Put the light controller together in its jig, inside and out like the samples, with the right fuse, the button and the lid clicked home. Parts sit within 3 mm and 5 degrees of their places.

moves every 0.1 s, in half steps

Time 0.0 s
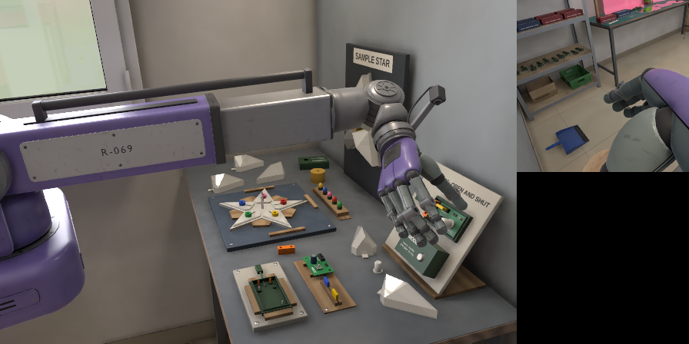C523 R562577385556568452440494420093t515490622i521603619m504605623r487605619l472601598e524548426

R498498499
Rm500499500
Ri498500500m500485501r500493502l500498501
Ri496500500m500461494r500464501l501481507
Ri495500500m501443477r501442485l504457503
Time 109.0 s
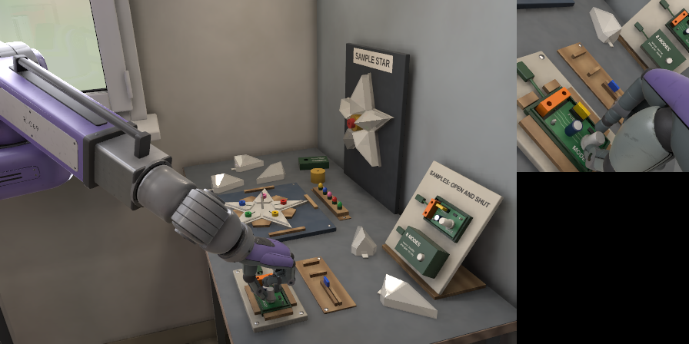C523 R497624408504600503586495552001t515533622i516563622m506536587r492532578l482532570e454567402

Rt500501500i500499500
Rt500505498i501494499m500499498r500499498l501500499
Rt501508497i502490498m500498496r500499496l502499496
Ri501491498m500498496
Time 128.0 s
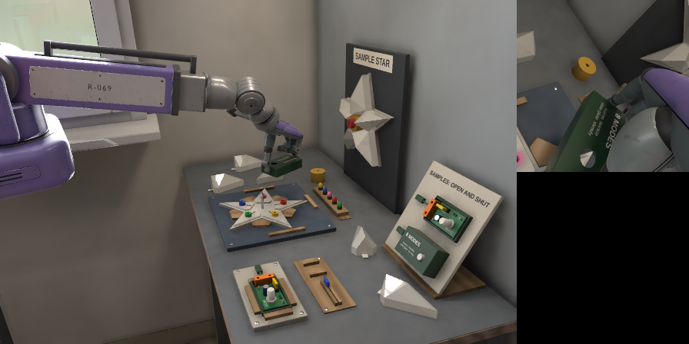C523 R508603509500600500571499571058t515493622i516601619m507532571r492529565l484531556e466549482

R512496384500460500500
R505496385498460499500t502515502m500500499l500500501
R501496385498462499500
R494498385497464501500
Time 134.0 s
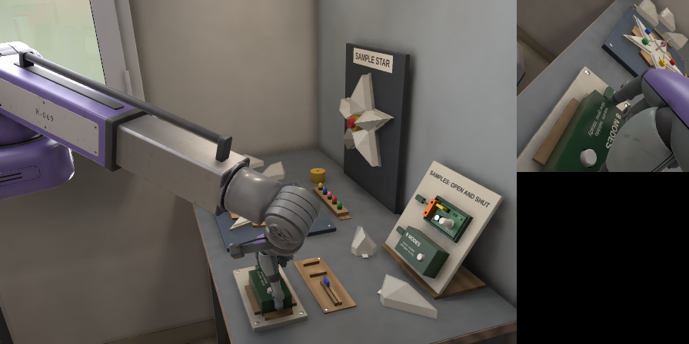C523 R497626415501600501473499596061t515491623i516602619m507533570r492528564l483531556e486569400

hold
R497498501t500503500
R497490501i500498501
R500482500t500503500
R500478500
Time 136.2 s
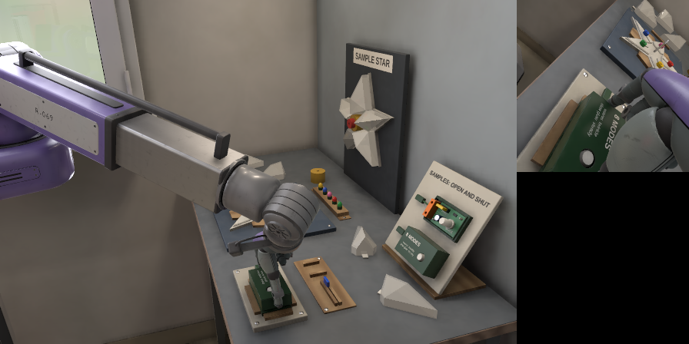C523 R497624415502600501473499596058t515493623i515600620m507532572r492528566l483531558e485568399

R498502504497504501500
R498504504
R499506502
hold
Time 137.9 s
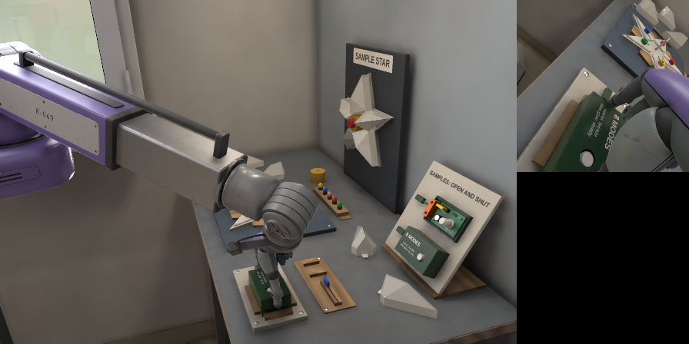C523 R497625415502600500474501597058t515493623i515600620m507533570r492529565l483531557e485568400

hold
hold
R500498500504498497500
R498500499509498496500
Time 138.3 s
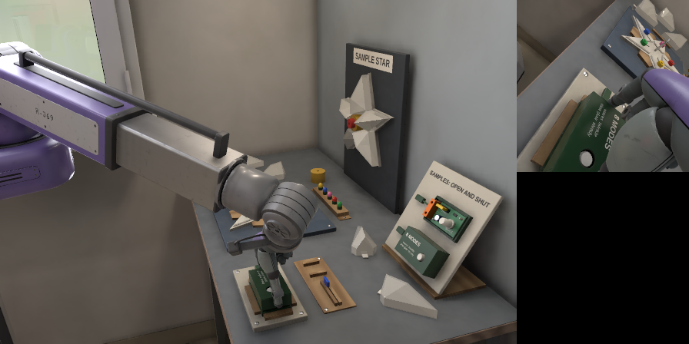C523 R497625415503600502473499596058t515493623i515600620m507533570r492529565l483531557e485568400

R498502499507498495500
R498506499
Rt499516502i501489503l501500500
hold
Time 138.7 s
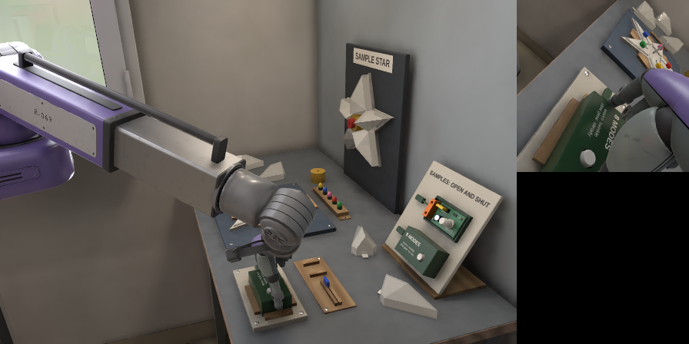C523 R497625415505600504472497596058t515493623i515600620m507533570r492529564l483531557e484569398

hold
Rt500508501i500494501r500500499
Rt501500500i499500500r500500501l500500501
Rr500500501
Rt500500501i500501500r499500500
Rr500500499
Rt500501500i501501500
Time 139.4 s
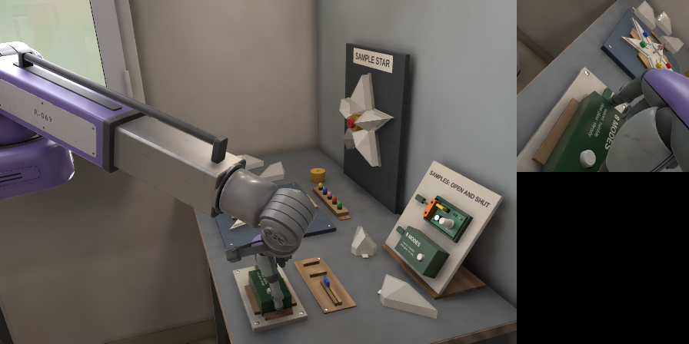C523 R497626415505600504472498596062t516490622i515601619m507533570r492529565l483531557e484569398

Rt500502500
hold
hold
R500496500505500503500
R501494498510500503500i500499500
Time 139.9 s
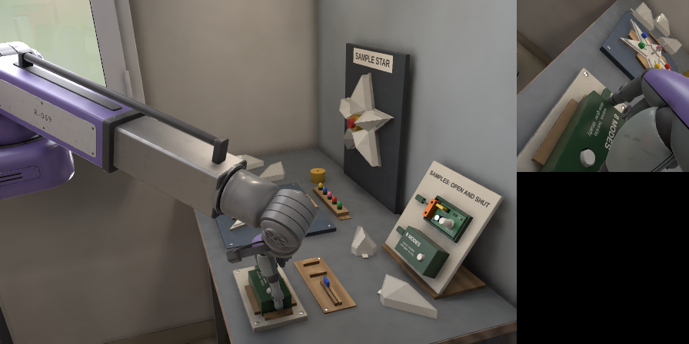C523 R497625415504600506473495596061t516491622i516602619m507533570r493529565l483531557e485569398

R501492494512500504500i499499500
R502492492512500504500
R501488494510500503500
R500482496t500499500i501502500m500501506r500500503l500500504
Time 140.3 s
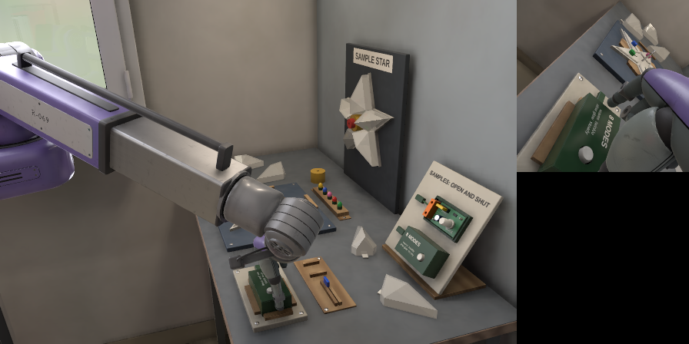C523 R497623414502599513473488595060t516492623i515602619m507533570r493529565l483531557e486570394

R499476497498500499500i501502500m500502509r499499505l500500505
R499476497495500497500m500502509r499502509l500501509
R501484498m499502508l500501507
Rm499502507r500501504
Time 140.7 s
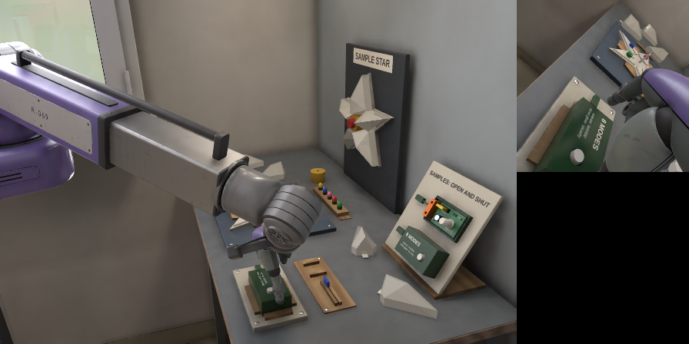C523 R497620413503599511473490596063t515491623i516604619m507535580r492530574l482531565e486566394

Rt500499499m499502506r500501503l500501502
Rm500501504r500501503l500501502
Rl500501502
R497498501l500500503
R497496501
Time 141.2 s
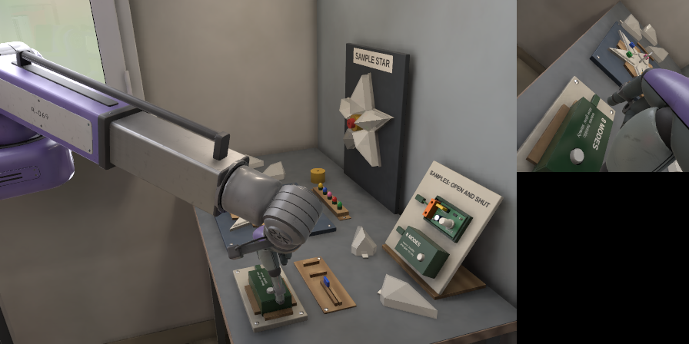C523 R497620413503599511473490596065t516490622i516604619m506536586r492531578l482532569e486566394

R500494500
R500496500497500501500
R500498500t499505500i499497501
R500498500497500501500t499509500i499494502
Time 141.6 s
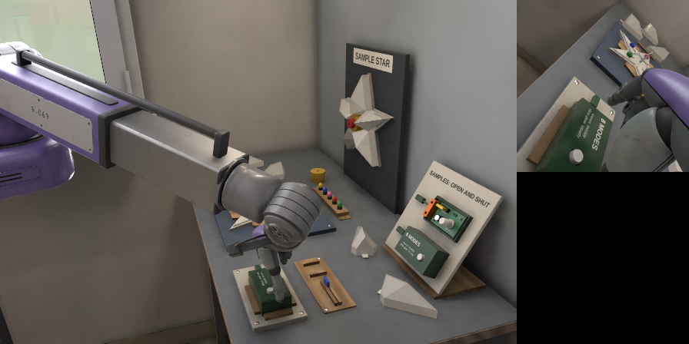C523 R497619413502599510473491596063t515491622i516603619m506536586r492531578l482532570e486565394

R501498498496500500500t500511500i500491502
R499500497t500511500i500490502
R499500497496500500500t500511500i500491502
R499500497496500500500t500511500i500496501
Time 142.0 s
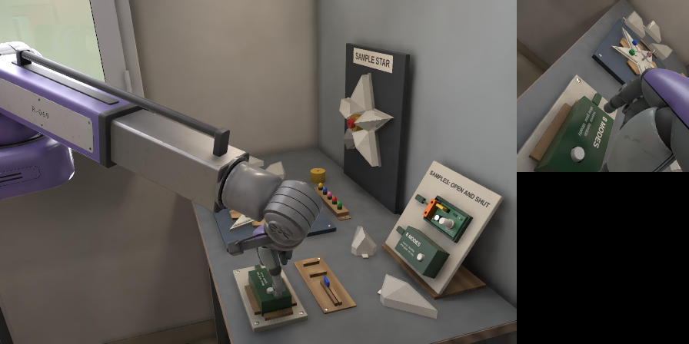C523 R497619412502600508473493596044t515505622i515591622m506536586r492531578l482532570e486565395

R501500498493500501500t500509500i500495501
R502502496493500501500t500507500i500493501
R500500496494500499500t500505500i500491501
R500500496494500499500t500504500i500490500
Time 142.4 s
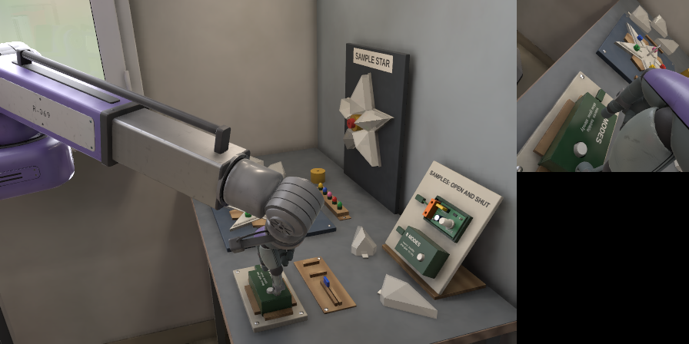C523 R498620411502600503473498596030t515515622i515583623m506536586r492531578l482532570e486564396

R500500496493500501500t500504500i500489500
R501500498493500501500t500504500i500489500
R501500498493500501500t500505500i500495500
R499500497494500499500t500506500i500496500
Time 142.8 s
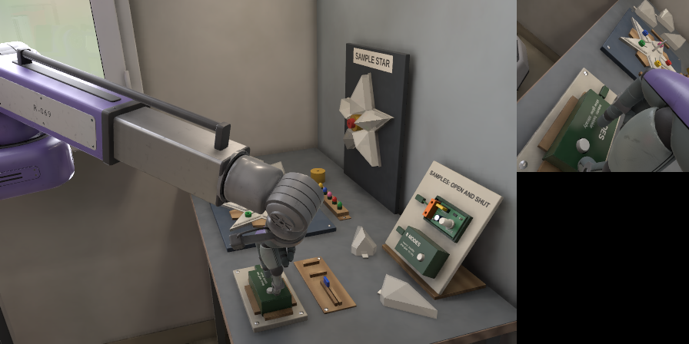C523 R498620410502600498473502596019t515520622i516571623m506536586r492531578l482532570e487563397

R499500497496500500500t500503500
R501500498496500500500t500500499i500493499m500500499r500500499
R501500498496500500500t500499500i500499500m500500501
R499500497t500503500
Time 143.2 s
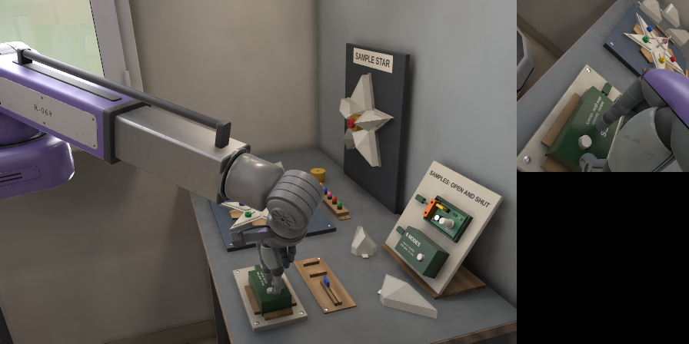C523 R498620409502600495473505596014t515522621i516566623m506536586r492531578l482532570e487563398

R499500497497500501500t500505500i500497500m500500499
Rt501510498i501490498m500498496r500499496l501500497
R500500500498500499500t500501500i500502500m500501500r499500500l500501501
Rm500501502
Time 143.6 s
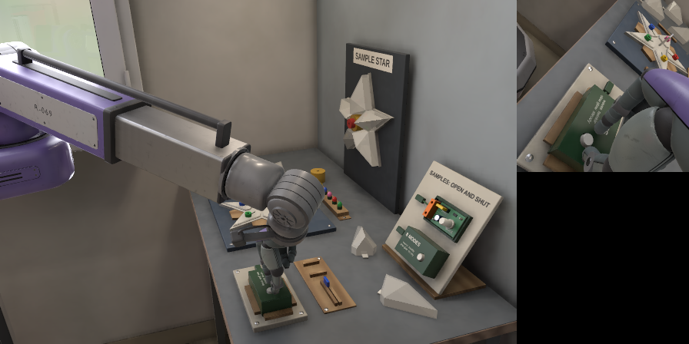C523 R498620409502600493473507596004t516529621i516562622m506535585r492531576l482532568e487563398

Ri499507501m500501502
R499498502
hold
hold
R500504500
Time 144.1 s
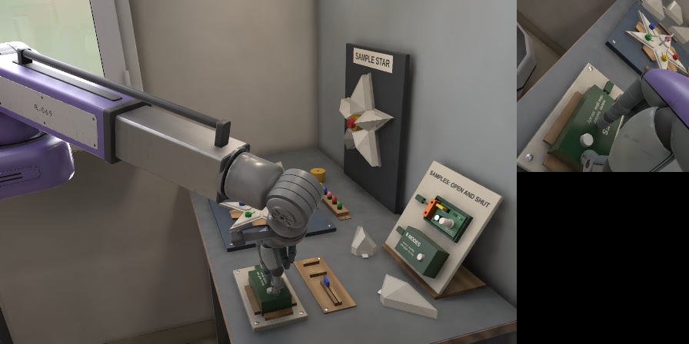C523 R498620409502600493473507596012t515526622i515569623m506537587r491531578l482533570e487563398

R500510500
R499508502
hold
hold
hold
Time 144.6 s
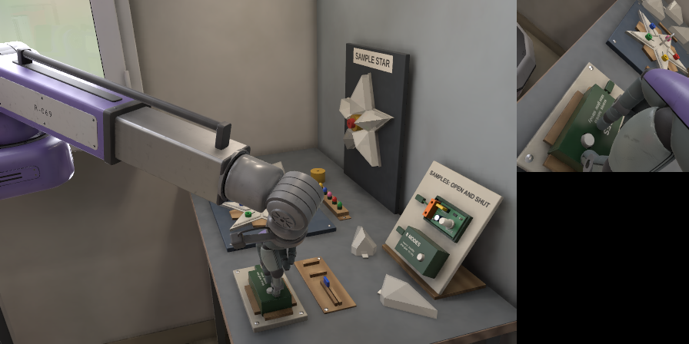C523 R498621409502600494473507596011t515526622i515568623m506536587r491531578l482533570e487563398

R498512499
R498518499
R500524500i500502500
R501528498
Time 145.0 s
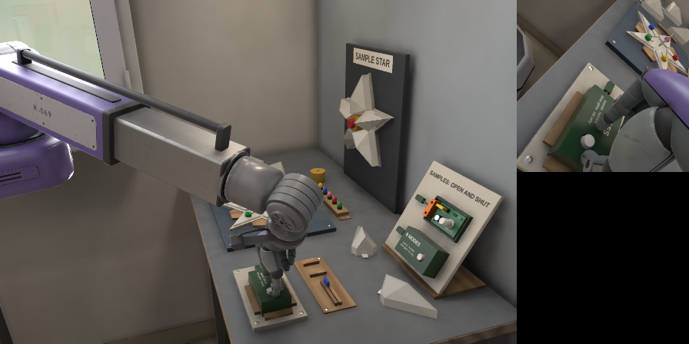C523 R498622410502600495473505596010t515526622i515567623m506536587r491531578l482533570e487564398

hold
R500528496i500504500
hold
hold
Ri500504501
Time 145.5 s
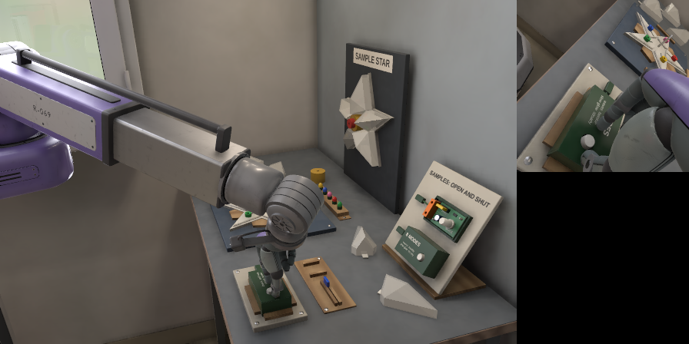C523 R498622410502600496473504596011t515526622i515567622m506537587r491531578l482533570e487565397

Ri500505501
hold
R501532498
R501536498i500506500
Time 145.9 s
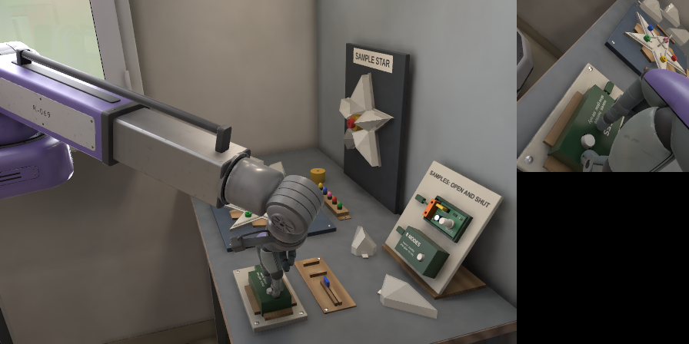C523 R498622409502600496473504596011t515526622i515567623m506536587r491531578l482533570e487565397

R501538498
hold
Ri500508500
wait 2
R499528497i500509500
R499518497
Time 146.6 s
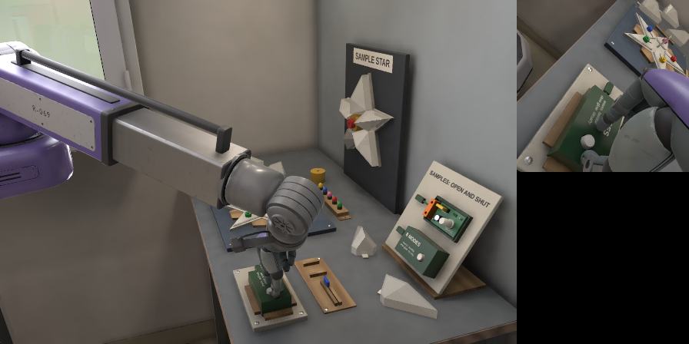C523 R498622409502600497473504596010t515526622i515567623m506536587r491531578l482533570e487565397

R501508498i500509500
R500500500
Ri500507501
R497500501
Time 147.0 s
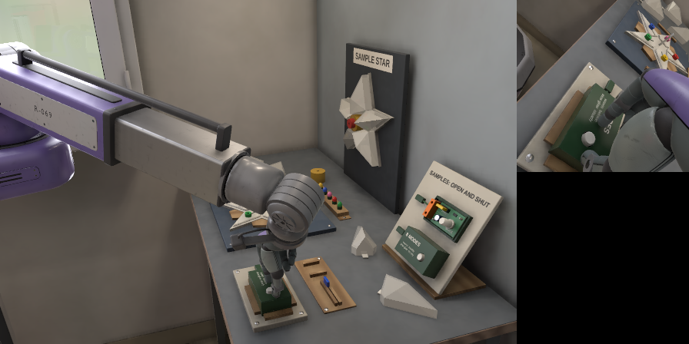C523 R498622409502600494473506596013t515526622i515572623m506537587r491531578l482533570e487564398

Ri500503500
Ri500502500
Ri500500501
R500498500i500499500
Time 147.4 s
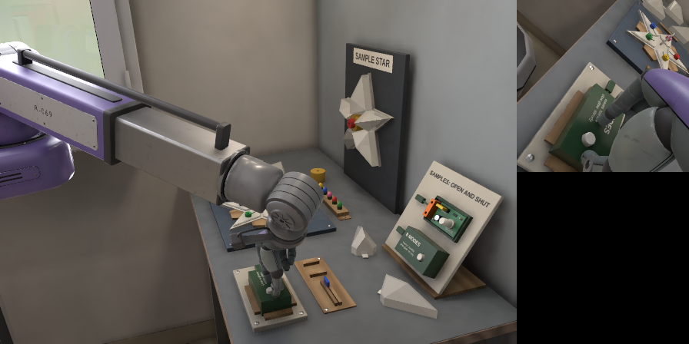C523 R498621409502600494473507596014t515526622i515574623m506537587r491531578l482533570e486564398

R500490500i500498500
R499486502i500497500
Ri500497500
Ri500497500
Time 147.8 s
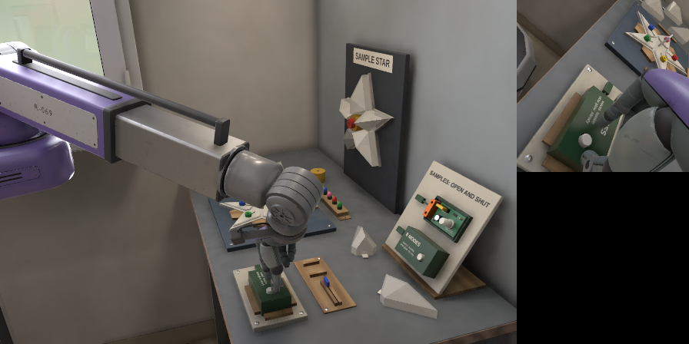C523 R498620409502600493473507596013t515526622i515571623m506537587r491531578l482533570e486562398

R500500500
hold
R497498501
R485488508499506502500
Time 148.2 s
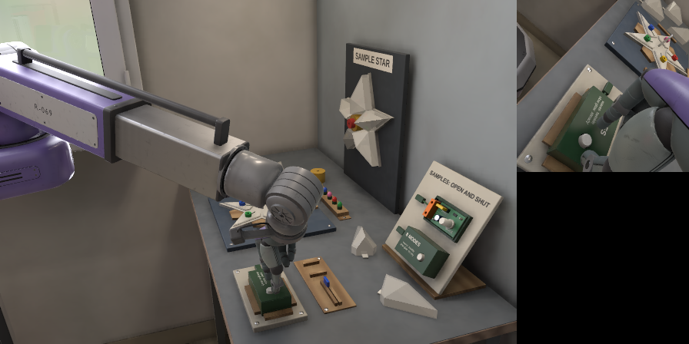C523 R498620409502600493473507596012t515526622i515569623m506537587r491531578l482533570e486562398

R467480514500516504500t500499500i500501500
R441480525500530509500t500495500i500505500
R421488533501542512500t500492500i500508500
R419494536501548514500t500490500i500510500
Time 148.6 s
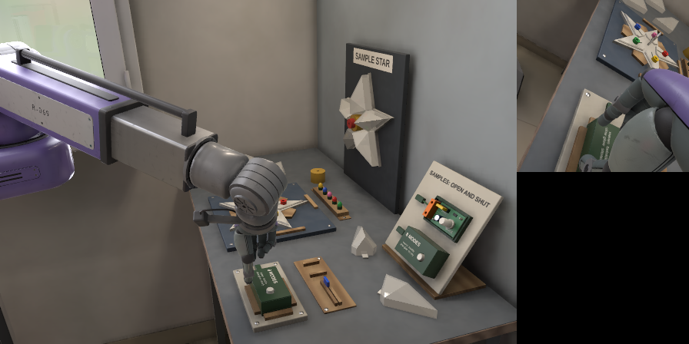C523 R485616415494600494496506600021t515520622i515575623m506537587r491531578l482533570e474559402

R430498533503550515500t500489500i500511499
R446500525504550514500t500489500i500511499
R455500521504552514500t500491500i500509499
R469500515507552513500
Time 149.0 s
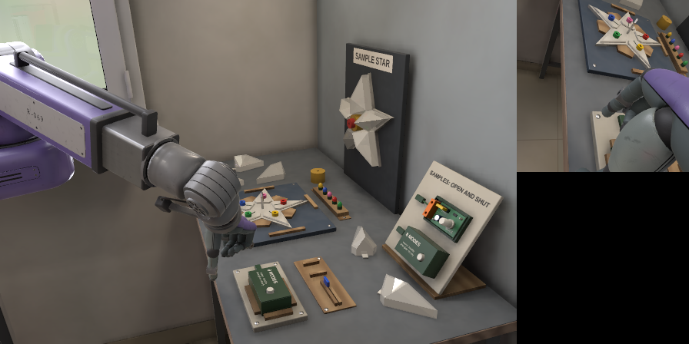C523 R473616420483599501532505595039t515508622i515588622m506537587r491531578l482533570e458559405

R481500510509550514500
R498500504509550512500
R508500498509550509500
R522502493509550509500
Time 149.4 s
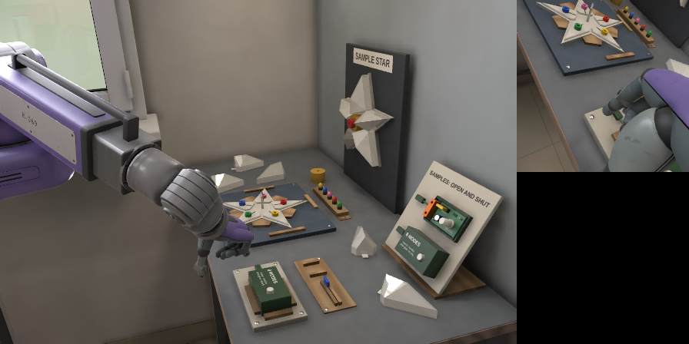C523 R473616421478597513560503580041t515506622i515589622m506537587r491531578l482533570e450561404

R533502490511550508500
R547502484512550507500
R559504479512550507500
R571506474512550504500
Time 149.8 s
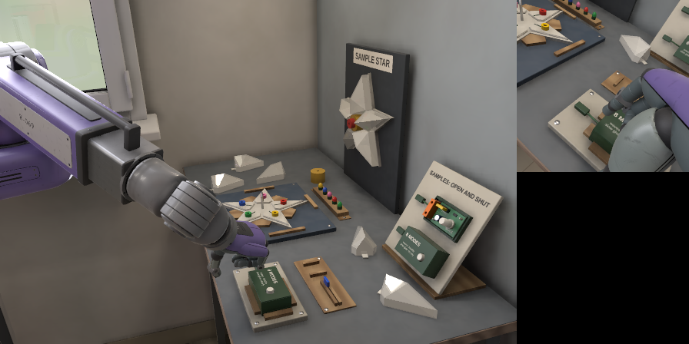C523 R484617418480593531586502550041t515506622i515589622m506537587r491531578l482533570e451563400

R576510473512548504500
R567514477508538502500
R550518484506526501500
R524514493
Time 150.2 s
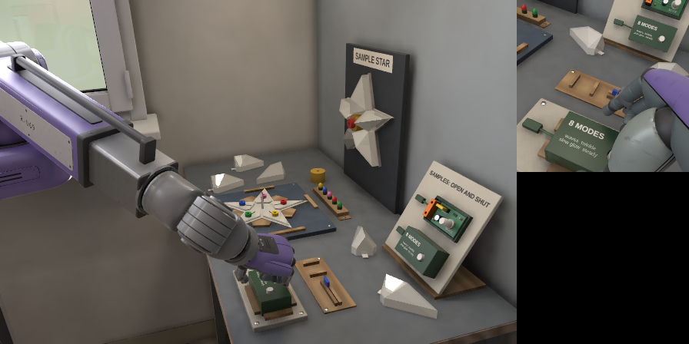C523 R496619414487591540596501529041t515506622i515589622m506537587r491531578l482533570e457567396

R507506499501504498500
hold
hold
hold
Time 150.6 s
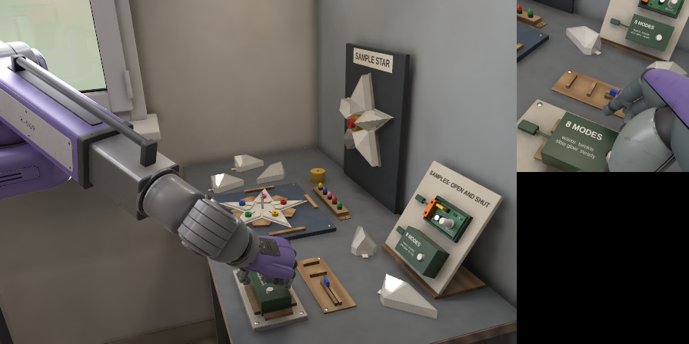C523 R497620414488590541596500528041t515506622i515589622m506537587r491531578l482533570e458568396

R499500502488500496500
R500504504475500491500
R498506508463500489500
R497508510457500488500
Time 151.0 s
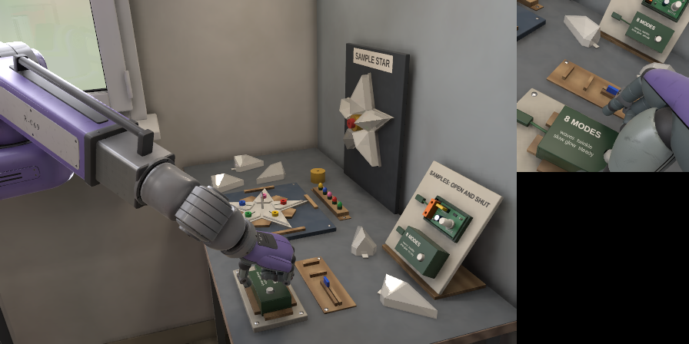C523 R497621414492596527596500528041t515506622i515589622m506537587r491531578l482533570e455566402

R497508510463500489500
R497510505472500492500
R499516502485500494500
R499522502
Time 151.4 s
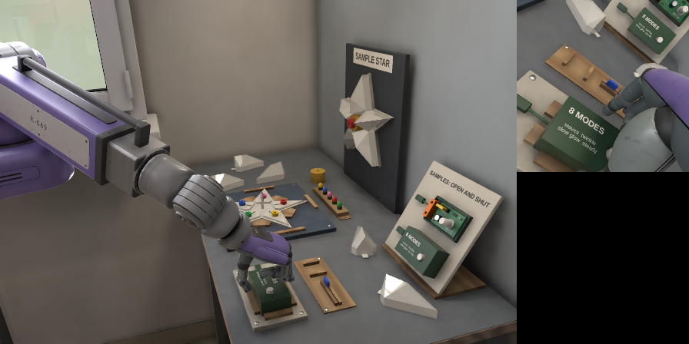C523 R497624414498600507596500528041t515506622i515589622m506537587r491531578l482533570e452566412

R499516502
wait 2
Rt500501500i500501500
R500500500t500504500i500498500
Ri500494501
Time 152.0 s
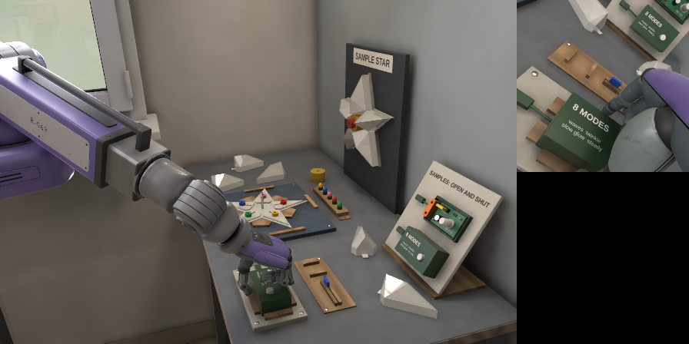C523 R496626414498600507596500528039t515509622i515588622m506536587r491531578l482533570e451567412

Ri500491501
hold
Rt500501500
Rt500497500i500501500
Rt500502500i500497500m500499499r501499498l501500499
